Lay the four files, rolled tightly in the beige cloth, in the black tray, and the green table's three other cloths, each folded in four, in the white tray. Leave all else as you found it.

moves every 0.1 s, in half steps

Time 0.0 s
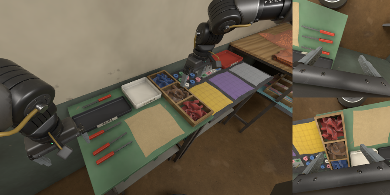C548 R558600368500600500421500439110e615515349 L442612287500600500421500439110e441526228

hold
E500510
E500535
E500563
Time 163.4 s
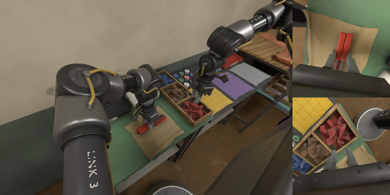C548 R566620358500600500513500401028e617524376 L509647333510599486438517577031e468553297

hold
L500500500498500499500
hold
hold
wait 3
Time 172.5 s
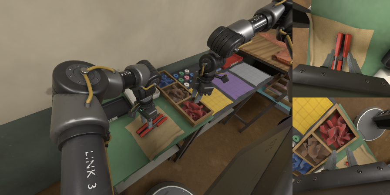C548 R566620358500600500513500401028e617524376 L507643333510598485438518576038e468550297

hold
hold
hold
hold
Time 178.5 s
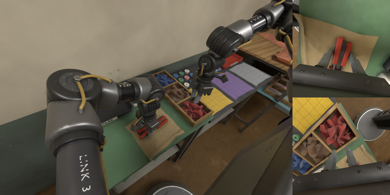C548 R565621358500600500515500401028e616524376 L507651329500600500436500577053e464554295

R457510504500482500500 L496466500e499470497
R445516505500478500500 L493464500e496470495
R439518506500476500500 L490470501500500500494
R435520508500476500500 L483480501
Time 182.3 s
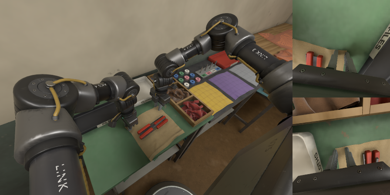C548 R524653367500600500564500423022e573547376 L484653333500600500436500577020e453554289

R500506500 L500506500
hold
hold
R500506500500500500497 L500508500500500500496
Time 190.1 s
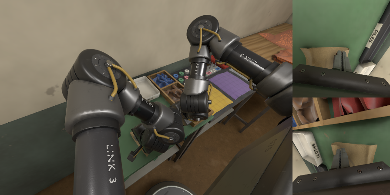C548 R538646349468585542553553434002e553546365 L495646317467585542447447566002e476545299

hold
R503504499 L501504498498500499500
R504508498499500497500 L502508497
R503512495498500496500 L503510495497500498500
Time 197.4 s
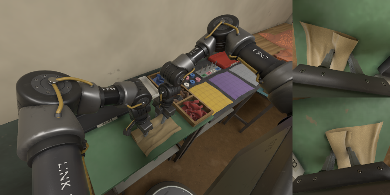C548 R525652346492599494564500423036e574548376 L502652328508599506436501576044e454552290

hold
R500500500500500500497 L500500500500500500497
hold
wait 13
R500500500500500500503 L500500500500500500504
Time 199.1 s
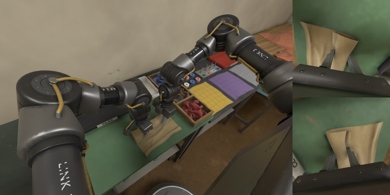C548 R525652346492599494564500423034e574548377 L502652328508599506435501576041e454552290

R500500500500500500507 L500500500500500500507
L500498500
R500498500
R500494500 L498492499
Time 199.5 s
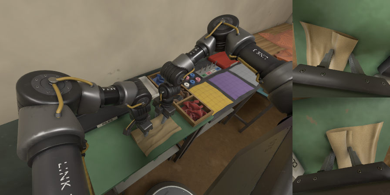C548 R525652346492599494564500423041e574548377 L502652328508599506436501576048e455552290

R501486498 L499486497
R501476498 L501478498
R501470498 L501470498
R501470498 L499468497
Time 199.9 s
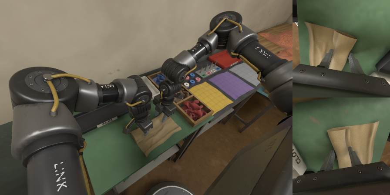C548 R525647346492599494564500423041e575544376 L502647328509599506435501576048e454549290

R505474496500500500495 L502474494500500500493
R517482492501500498500e504480498 L505484482499502502500
R537492483503502495489e502480497 L508492462497504505484
R562496471505504492500 L513496435493504507500
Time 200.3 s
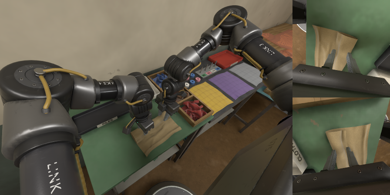C548 R529643344493600495564500423030e576540376 L503643324507600505437500577032e453546289

R580498463509506489494 L519498415491506511492e513484506
R579498462508506491500 L521498416494506510500
R568502468504504493500 L517502428496504507500
R547518478 L512518448496502502500
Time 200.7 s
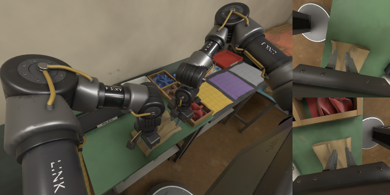C548 R545643337499600500561501421024e576539376 L506643307501600501439499579024e456544290

R529534485 L507534467
R514528493 L504528483
R504510498500500500497
hold
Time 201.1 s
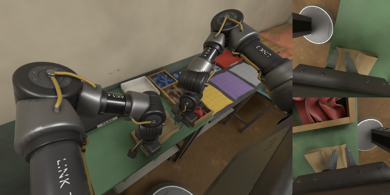C548 R548648335500600500561500421024e576544377 L507648303501600500439500580024e456548291

hold
hold
hold
R500500500
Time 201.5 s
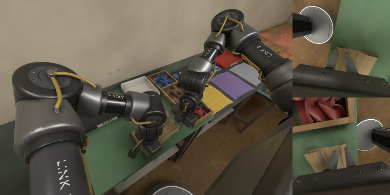C548 R548648335500600500561500421021e576544377 L507648303501600500440500580024e456548291

hold
hold
R500504500 L500504500
R500510500 L497510501
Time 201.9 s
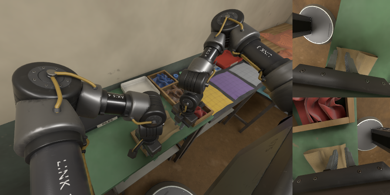C548 R549648335500600500561500421021e576544377 L507648303500600500440500580024e456548291

R502514501501500498500 L497514501
R504516500 L497516501499500502500
R503514499 L498516499
R503512499 L498512499
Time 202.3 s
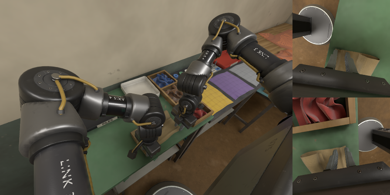C548 R549651335500600500561500421021e575547377 L507651303500600499440500580024e456551291

hold
hold
hold
R500500500 L501500498
R500502500 L501504498
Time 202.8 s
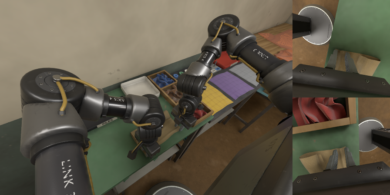C548 R549652335500600500561500421021e575548377 L507652303500600500440500580024e456551291

R500504500
R500506500 L500506500
L500506500502500501497
R500506500 L500506500502498501496
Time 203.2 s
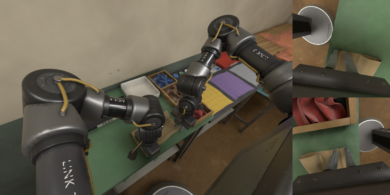C548 R549653335500600500561500421021e575548377 L507653303500600500440500580024e456552291

L500506500500500500508
L499506502
R500504500498500499497
R499504502 L498506503500500500497
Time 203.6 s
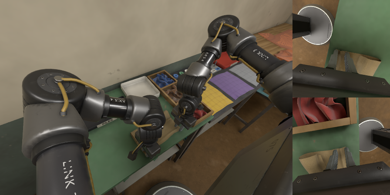C548 R549653335500600500561500421021e575548377 L507653303499600500440500580021e456552291

R498504503500500500493 L498504503500500500494
L497504505
R498506503500502500497 L497504505500498500497
R498504503 L495504504
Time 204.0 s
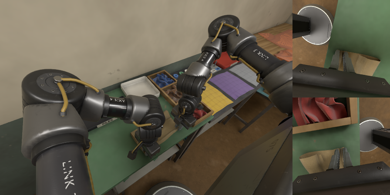C548 R549653335500600500561500421011e576548377 L507653303499600500439500580013e456552291

R497504505500500500497 L495506504500500500497
hold
R497506505500500500495 L497504505500500500495
L497504505500500500495
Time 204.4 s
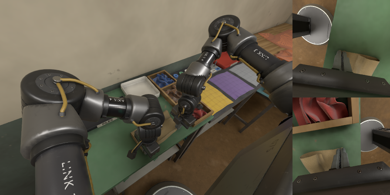C548 R549653336500600500561500421002e576548377 L506653304499600500439500580002e456552291

R497504505 L495506504
L495506504
R498506503
hold
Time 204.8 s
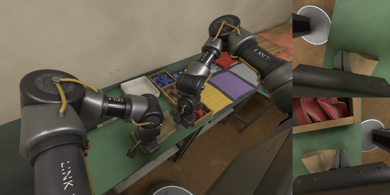C548 R548653336500600500561500421002e576548377 L506653304500600500440500580002e456552291

L497504501
R498504503
hold
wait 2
R499498502 L498500503
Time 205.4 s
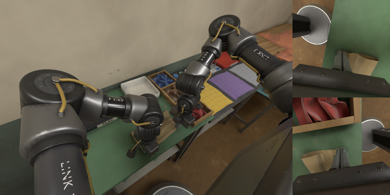C548 R548653336500600500561500421002e576548377 L506653304500600500440500580002e456552291

R498492503498500499500 L496494502498500499500
R497482505497500498500 L496482502498500496500
R497474505495502497500 L496474502496498495500
R497470505495502497500 L496472502495498497500
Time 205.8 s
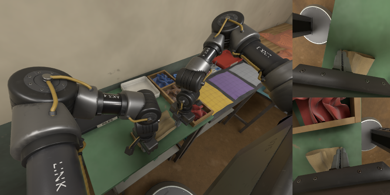C548 R547649337502600498560497420002e578545377 L505649305502600498439503579002e454550290

R497472505495500497500 L495474504495500497500
R495474508495500497500 L496476507495500497500
R494478510496500495500 L493480507495500497500
R492480512496500495500 L492482509496500495500
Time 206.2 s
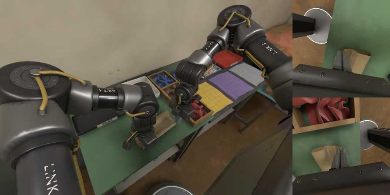C548 R546643339505600494560493420002e580540377 L504644306504600494439507579002e452546288

R492482512494500494500 L491482511494500494500
R491482513493500496500 L490482512493500496500
R490482515493500496500 L487484513493500496500
R489486517494500494500 L490488512493500496500
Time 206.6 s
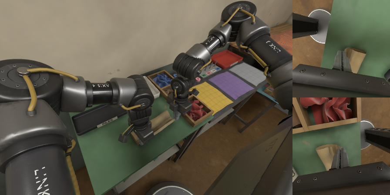C548 R545640342507599490560487421002e582537377 L502641309508599490439512579002e450544286

R488488516494500494500 L488490511493500496500
R489490514494500494500 L487490513493500496500
R489492514493500496500 L486492515494500494500
R488492516493500496500 L488492516494500494500
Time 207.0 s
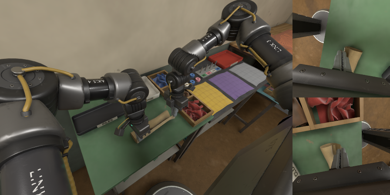C548 R542637345511598484559481422002e582536377 L499638312512598485440519578002e449543286

R486492517493500496500 L488494516493500496500
R485494519494500494500 L486494517495500497500
R487496520494500494500e485492493 L486496517493500496500
R486496517494500494500 L486496515493500496500
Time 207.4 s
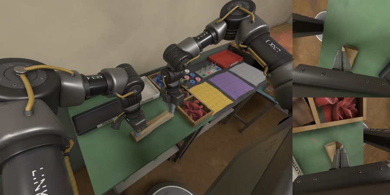C548 R539636349515597480558475423002e579536376 L496637316516597480441525577002e450543286

R486496517495500497500 L486498515493500496500
R488500516495500497500 L488500516493500496500
R489502517494500494500 L489504514493500496500
R489504517494500494500 L489504514495500497500
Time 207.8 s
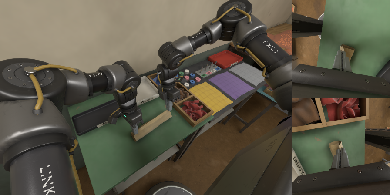C548 R536636353518595476557469424002e576536375 L494637319519595476442531575002e451544287

R488506516494500494500 L488506516495500497500
R488508516494500494500 L489506514494500494500
R488510516495500497500 L489508514494500494500
R489510514495500497500 L487510513495500497500
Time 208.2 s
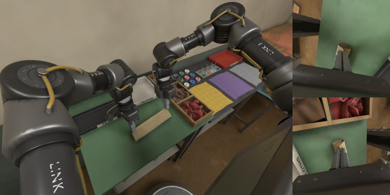C548 R534638356521594472557465425002e572538374 L492639322522594472443535574002e454546289

R491510513496500495500 L490510512495500497500
R492508512496500495500 L491508511495500497500
R491508511495500497500 L491508511495500497500
R492510512495500497500 L491508511495500497500
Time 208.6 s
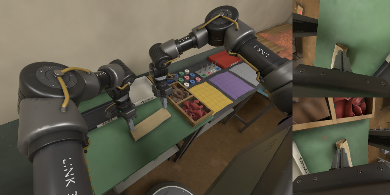C548 R531640359524592468555460427002e568541373 L489641325525592468444540573002e457548291

R492510512496500495500 L492510509495500497500
R494510510496500495500e480522494 L492510509495500497500
R492510509496500495500e483526496 L492510509495500497500
R493512507495500497500 L492510509495500497500
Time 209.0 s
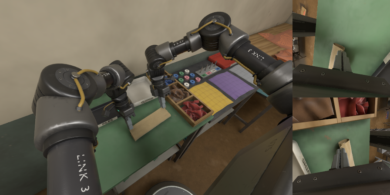C548 R530642361527590465554456428002e564545372 L488643327527590465445545571002e461551294

R495512508495500497500 L493510507495502497500
R496512507 L493510507
R496510507499500497500 L494510506498500499500
R496512507 L494510506
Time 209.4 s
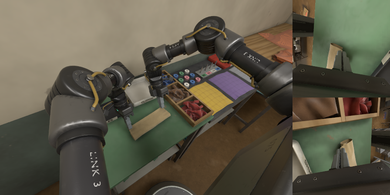C548 R529645362528588463553453429002e560548370 L486645329529588463446547570002e465553296

R497512505 L495512504
R497514505 L495514504
R498514503 L497514505
R498510503 L497510505
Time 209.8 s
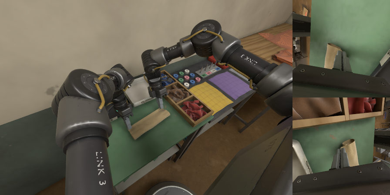C548 R528647363529588463553453429002e558550369 L486648330529588463446547570002e468556297

R500508504 L496506502
hold
L501502498
hold
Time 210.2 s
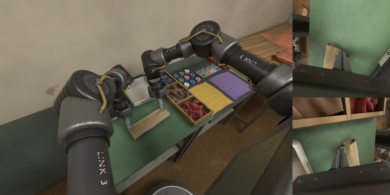C548 R528648364529588463553453429002e558551369 L485648330529588463446547570002e468557297

hold
R500500500 L498500499
R500502500501498503500 L497502501501500503500
R497506501504498505510 L498506503504500505505
R499504502504498505505 L500504500504502505500
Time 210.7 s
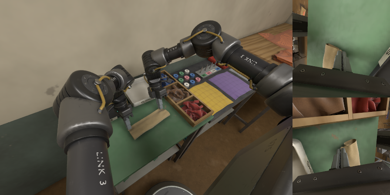C548 R527649364527590465555456429004e559551370 L485649330527590464445545571004e468557297

R502502501503500502508 L501502498505502503508
R501498498503500502500 L501498498503500502500
R500498496503500502511 L501498498502500501504
R500498496 L502498497502500501500
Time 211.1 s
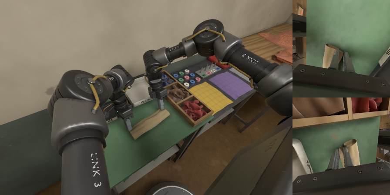C548 R528649363526591467555458428014e561550371 L485649330525591466445542572014e466556296

R502498497502500501500 L501498498503500502500
R500498500505500503500 L500498500505500503500
R498498503506500506500 L498498503507500504503
R495500508509500508500 L495500508507500507500
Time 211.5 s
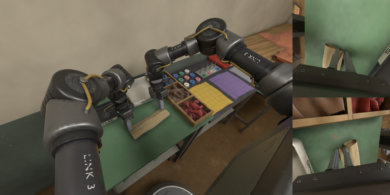C548 R528649364524592469556461427014e563550372 L485649330523592469444539573017e463555295

R492502512511500509503 L491502511511500509500
R489502514514500511500 L490502512514500511500
R486500515516500512500 L488500516516500512500e479482492
R487500513516500512500 L489500514517500514500e485482490
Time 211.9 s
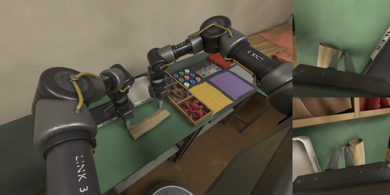C548 R525649367515597480559475423017e566548373 L483649333515597480441525577017e460552293

R491500511516500512506 L490498512516500512506e487484491
R495494508514500511500 L494492510514498511500
R494484506512498510506 L497484508512498510513
R492476502512498510500 L500478507513498509500
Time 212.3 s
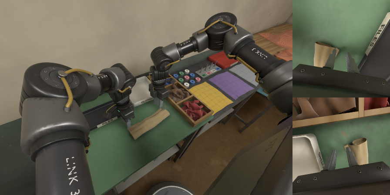C548 R523647369507599490561487422029e570546375 L482647336507599490439512578030e457549292

R490472494512498510516 L507472504512498508516
R494476465507496512500 L533474497514496504500
R495482437502494515519 L560482488517494499518
R496488424498496518500e520492506 L573486482517494496500
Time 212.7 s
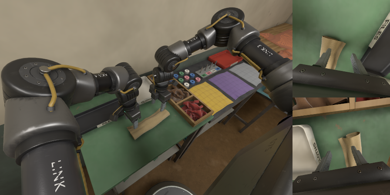C548 R522643360498600495564497423062e575542376 L490643334505600501436502577062e454545289

R497490427498496515500 L571490481513496494500
R500494452498498511500 L546494487508498495500
R500498481
L500502500499500497500
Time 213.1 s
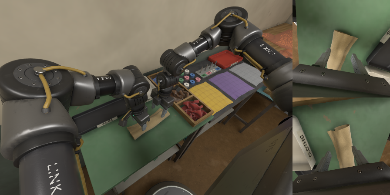C548 R522641352491599494565501424062e577541376 L498641332507600506435500576062e454545289

hold
hold
L501498498
hold
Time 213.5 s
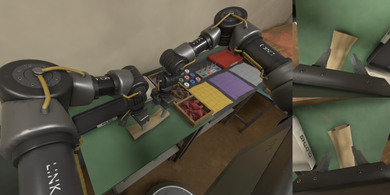C548 R522641352491599493565501424062e577541377 L498642332508599506435501576062e453545289

L501498498
hold
hold
hold
R501502498 L501502498
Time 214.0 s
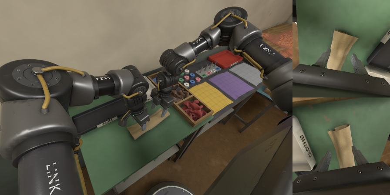C548 R522642352491599493565501424062e577542377 L498641332508599506435501576062e453545289

R503506495 L504504498
R504508493501502498500 L506506494500502500500
R505508492501502498497 L506508494
R504508490500502500500 L505508496502502501500
